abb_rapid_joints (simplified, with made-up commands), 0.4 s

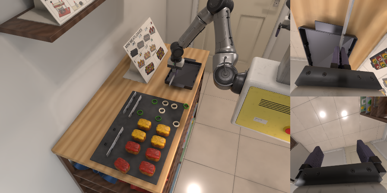R joints 104 8 -89 65 -79 98 -121, 598 5 300, 0 0 -100, 0 100 0, 94. L joints 127 17 123 124 75 36 63, 247 553 94, -1 0 -100, -9 100 0, 3. Torso joints 411. Base. Camera -783 178 992, 60 36 -72, 47 -88 -5
T_ROB_R: MoveAbsJ [103.9,7.6,-89.1,65.2,-78.5,98.3,-121.4], v10, fine, tool0;
T_ROB_R: g_MoveTo 94.0;
T_ROB_L: MoveAbsJ [127.1,17.4,123.5,124.0,75.1,35.6,62.6], v10, fine, tool0;
T_ROB_L: g_MoveTo 2.6;
Set_torso [411.3];
Set_base [0.0,0.0,0.0];

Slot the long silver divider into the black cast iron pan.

T_ROB_R: MoveAbsJ [103.8,7.7,-89.1,65.4,-78.5,98.2,-121.4], v10, fine, tool0;
T_ROB_L: MoveAbsJ [120.8,9.2,130.0,115.9,72.6,39.3,79.6], v300, fine, tool0;
T_ROB_L: g_MoveTo 0.5;
Set_base [-0.1,-0.1,0.0];
